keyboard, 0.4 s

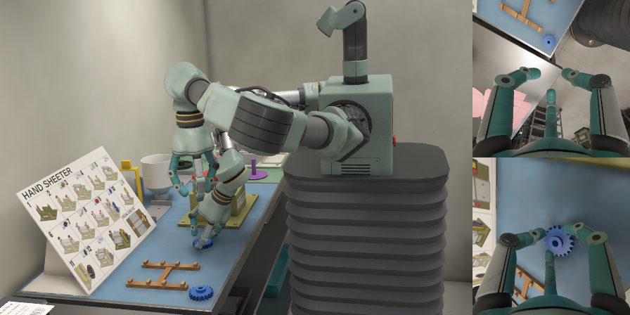R -148 644 1425, -46 85 27, 74 53 -42, 44, tips 0 -19 146, 28 15 149, -34 16 149. L -115 399 1126, 0 100 0, 71 0 71, 39, tips 0 28 146, 24 -14 146, -24 -14 147. Base. Camera 669, -2 28 96, 100 7 0

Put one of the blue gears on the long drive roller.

R> r51 w1 k1 x15 L> a7 f33 w13 i7 q6 l2 z34 thumb 0 17 0 index 15 -8 0 middle -15 -8 0
